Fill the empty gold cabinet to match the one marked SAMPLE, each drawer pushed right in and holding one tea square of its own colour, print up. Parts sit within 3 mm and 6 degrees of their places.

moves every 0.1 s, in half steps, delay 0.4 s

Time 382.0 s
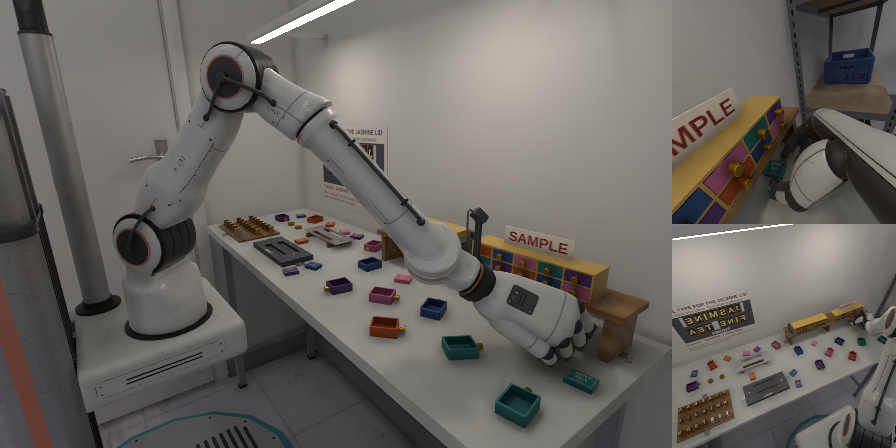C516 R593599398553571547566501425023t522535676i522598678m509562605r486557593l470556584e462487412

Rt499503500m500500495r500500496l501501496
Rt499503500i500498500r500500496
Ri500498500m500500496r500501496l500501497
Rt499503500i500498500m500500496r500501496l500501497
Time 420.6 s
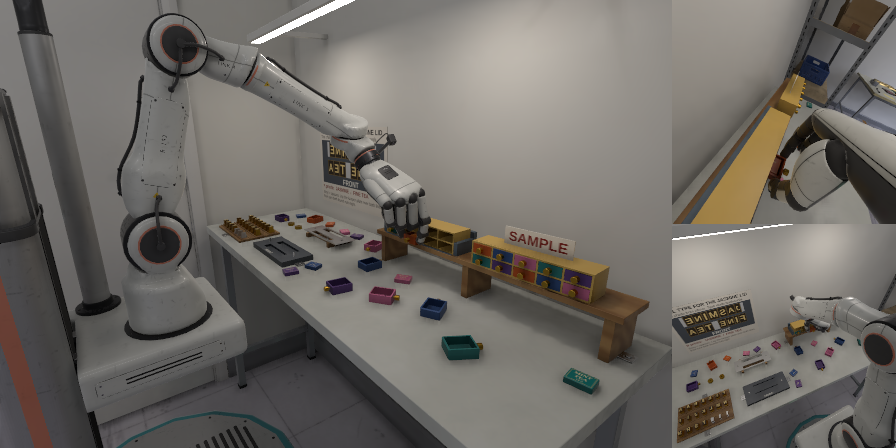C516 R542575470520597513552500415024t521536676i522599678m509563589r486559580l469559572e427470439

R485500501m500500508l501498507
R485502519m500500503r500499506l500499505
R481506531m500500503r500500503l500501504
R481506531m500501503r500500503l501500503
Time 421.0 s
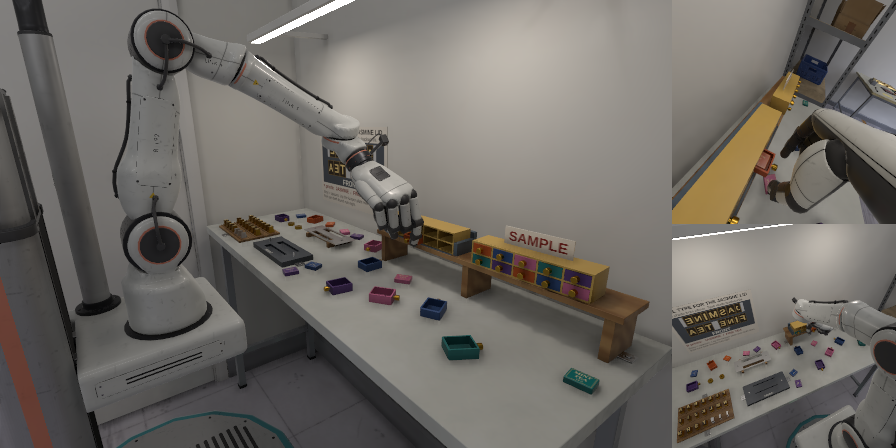C516 R537574466521597513552500415027t521533676i522600678m509561598r486558585l469557576e422469436

R487504522
R497500514500500500500
R506498508
R513498507
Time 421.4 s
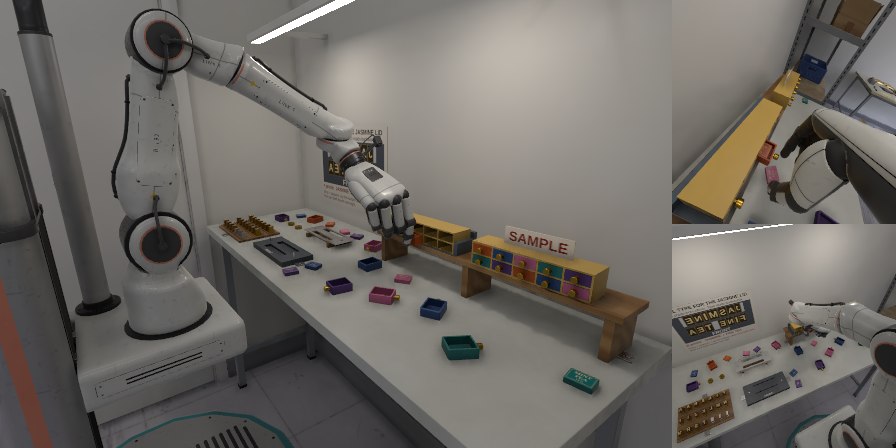C516 R533575471521597513552500415027t521533676i522601678m509561603r486557592l469556583e421469436

R516498510
R518496510
R516498510
R515498507
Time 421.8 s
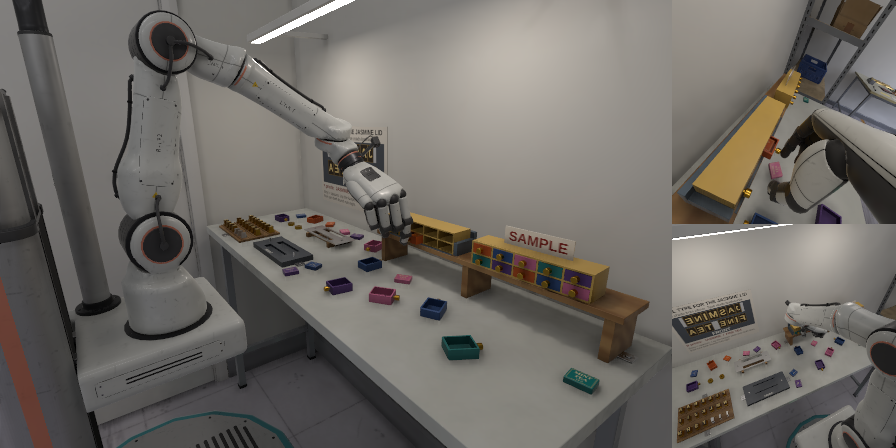C516 R533576474521597512552500414027t521533676i522601678m509562605r486557594l470555584e422469438

R511498507
R505498503
Ri500499500
hold
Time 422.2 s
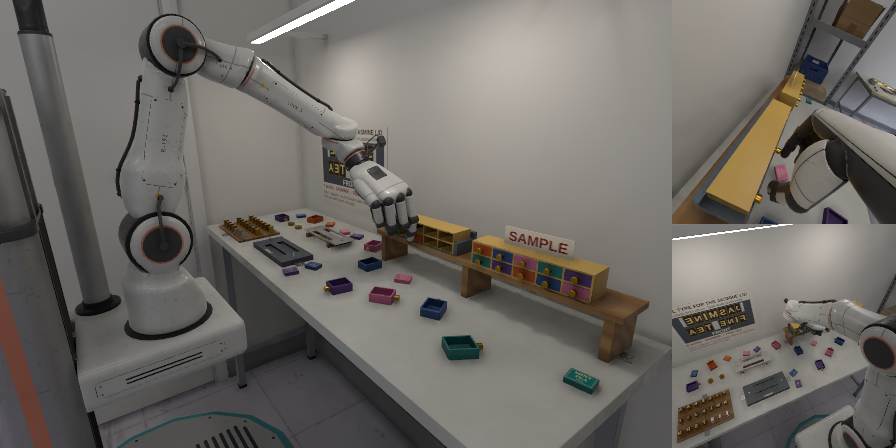C516 R537575476521597512552500414027t521533676i522601678m509562605r486557594l470555584e425470440

Ri500499500
R500498500t500502500i500496500
R491498496500500500500
R477498493500504500500t501508499i502491498m500500497r500501497l500500498
R454498496499514504500t501514498i502486497m500499495r500500496l500500496
R434498503497528505500t501514497i502487497r500500496l501500496
R416502518496544509500t499496501i498505501m499500503r500500502l500500502
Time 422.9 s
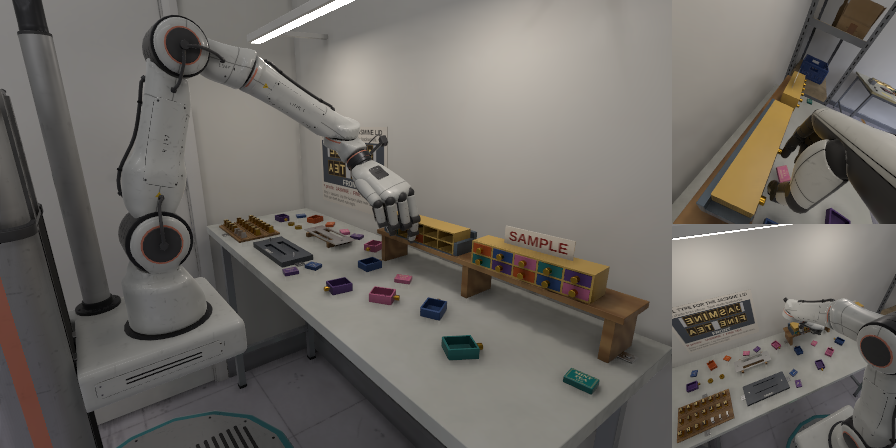C516 R538575477521597512551500414027t521533676i521601678m509562605r486557594l470555584e427470441

R405506530495558513500t499490502i498510502m499500503l500500503
R401514537496564516500m500500503
R399524539498566516500m500501501l500500501
R399536537502566517500
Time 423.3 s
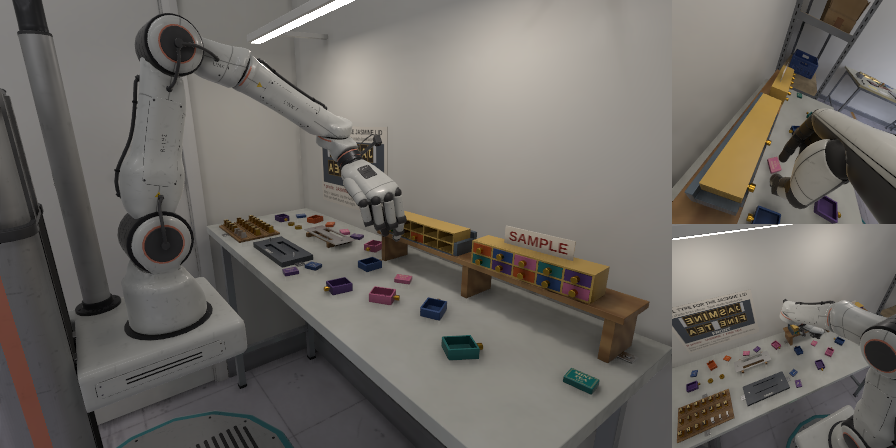C516 R529575476520597509542500409007t522546675i523587676m509561601r486557590l470556581e424470440

R397544536504566519500
R405544532504562517500
R416540528505554515500
R438532519506540512500
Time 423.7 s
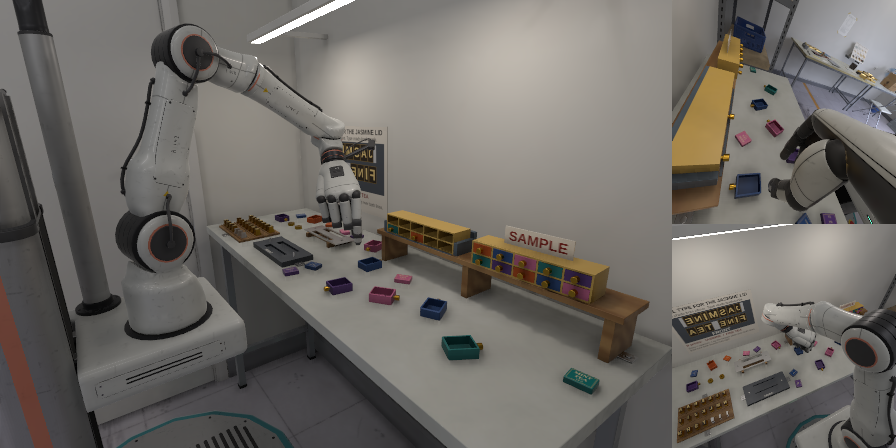C516 R507578483514599499496499400021t521536677i522597678m509561605r486557593l470555584e429473449

R461526510506526510500
R479514503
R494504501503504503500
hold
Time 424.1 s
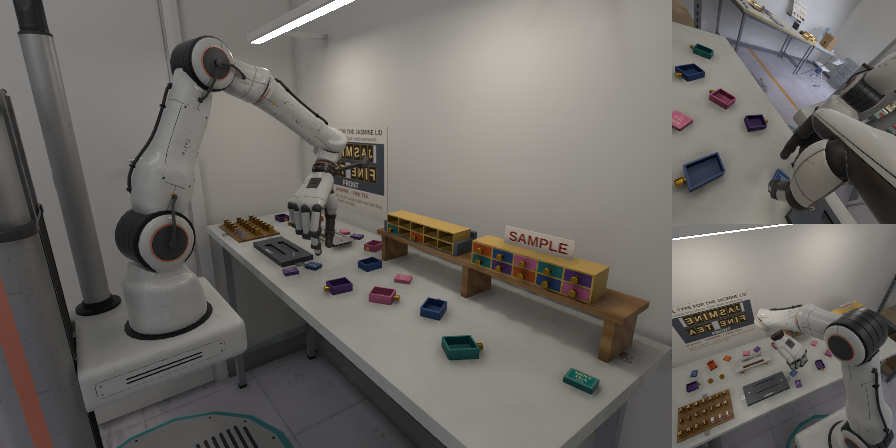C516 R486587491503600496452499412023t521536677i521597678m509562605r486557593l470555584e434476456

hold
R499516496
R499534494
R499536494
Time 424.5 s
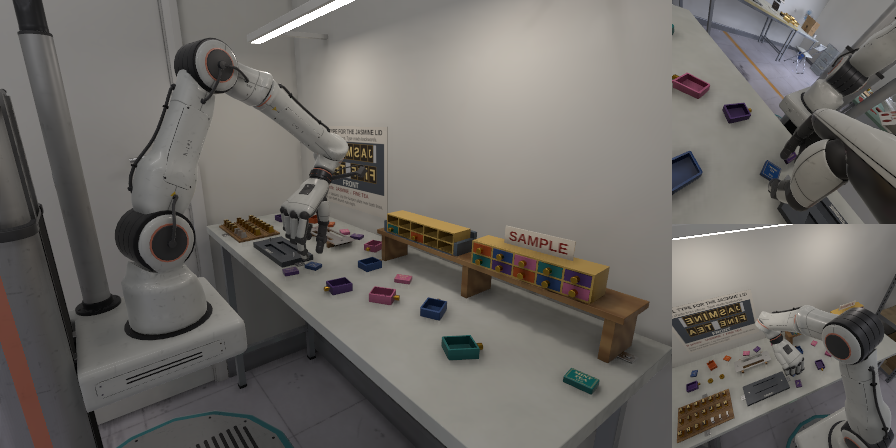C516 R480591492500600498442499419023t521536677i521597678m509562605r486557593l470555584e435477457

R501526496
R500512498
hold
Rt500505500i500496500
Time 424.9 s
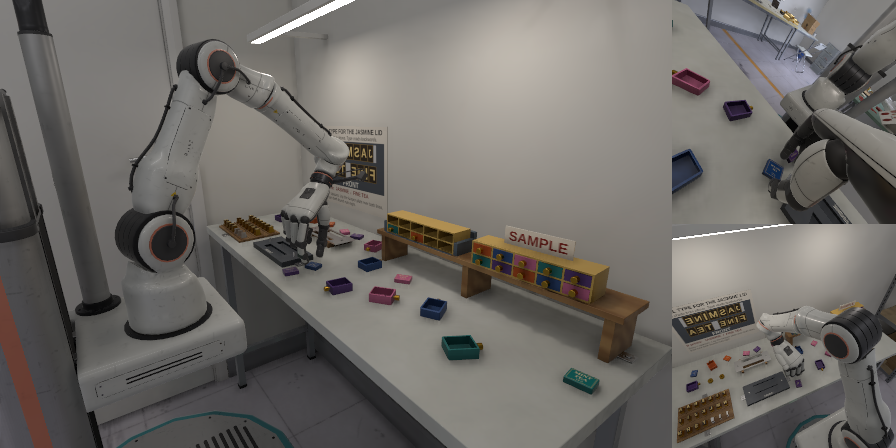C516 R480595492499600499441499419023t521536677i521597678m509562605r486557593l470555584e436477458

Ri500490500
R498502498500500502500
Rt500505500i500495500
Rt500504500
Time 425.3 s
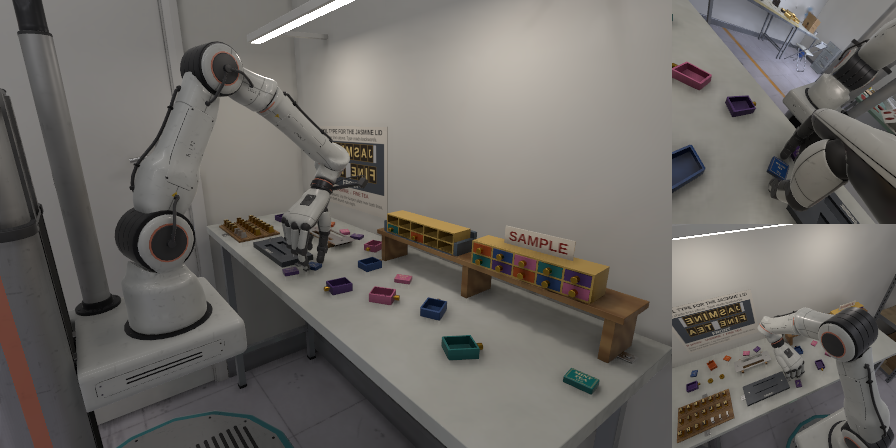C516 R481598492500600499441499419022t521536676i521597678m509562605r486557593l470555584e437478459

Rt500503499i500497499
Rt501506498i501493498m500500496r500500496l501501497
Rl501501496
Rt501507499m500500495r500500496
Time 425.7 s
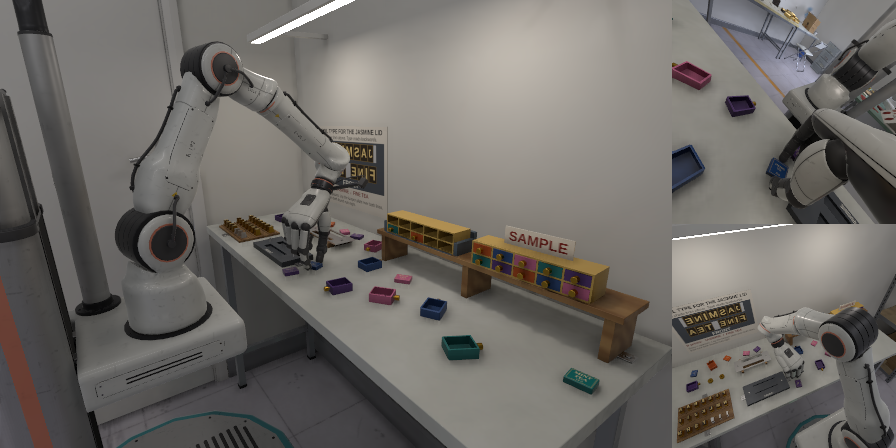C516 R481598492499600500441499419015t521540677i522590678m509562605r486557593l470555584e437478459

Rm500500495r499500496l501501496
Rt500507499r499500496
Rm500500496r500501496l500501497
Rm500500496r500501496l500501497
R501496496
